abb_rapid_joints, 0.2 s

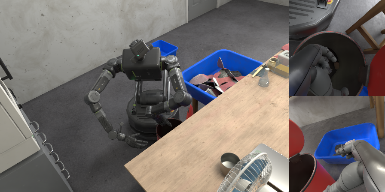R joints 111 22 -138 73 -144 -39 -74, 561 -2 432, -54 65 -53, 77 64 0, 93, tips 15 -7 125, 21 100 126, 4 101 125, -13 102 122, -27 100 105. L joints 108 18 -127 109 81 -85 -44, 392 202 403, 31 76 -58, 77 15 62, 45, tips 15 -6 121, 15 -88 123, 6 -43 74, -10 -40 66, -21 -39 60. Torso joints 6. Camera 1641 326 1793, -74 -18 -64, -12 98 -13
T_ROB_R: MoveAbsJ [110.8,22.5,-137.7,72.6,-143.6,-39.0,-74.1], vmax, fine, tool0;
T_ROB_R: g_MoveTo 92.8;
T_ROB_R: Set_thumb [15.2,-7.3,124.5];
T_ROB_R: Set_index [20.9,99.7,126.1];
T_ROB_R: Set_middle [4.0,101.4,125.3];
T_ROB_R: Set_ring [-12.5,101.6,121.8];
T_ROB_R: Set_little [-27.4,99.5,104.9];
T_ROB_L: MoveAbsJ [108.1,17.5,-127.3,108.7,80.5,-85.5,-44.3], vmax, fine, tool0;
T_ROB_L: g_MoveTo 44.9;
T_ROB_L: Set_thumb [14.9,-5.9,121.3];
T_ROB_L: Set_index [15.1,-88.2,122.6];
T_ROB_L: Set_middle [6.4,-43.4,74.4];
T_ROB_L: Set_ring [-9.9,-40.4,66.3];
T_ROB_L: Set_little [-21.0,-39.4,59.7];
Set_torso [6.3];

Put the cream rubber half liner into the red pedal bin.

T_ROB_R: g_MoveTo 92.9;
T_ROB_R: Set_thumb [14.8,-6.7,124.5];
T_ROB_R: Set_index [21.0,101.6,126.0];
T_ROB_R: Set_middle [4.1,101.6,125.3];
T_ROB_R: Set_ring [-12.4,101.1,121.6];
T_ROB_R: Set_little [-27.7,101.1,104.6];
T_ROB_L: MoveAbsJ [109.9,17.9,-125.9,110.4,82.3,-86.9,-44.1], vmax, fine, tool0;
T_ROB_L: g_MoveTo 45.3;
T_ROB_L: Set_thumb [13.9,-5.3,121.3];
T_ROB_L: Set_index [15.4,-87.9,121.8];
T_ROB_L: Set_middle [6.4,-43.5,73.8];
T_ROB_L: Set_ring [-10.0,-40.5,66.2];
T_ROB_L: Set_little [-21.6,-39.4,59.1];
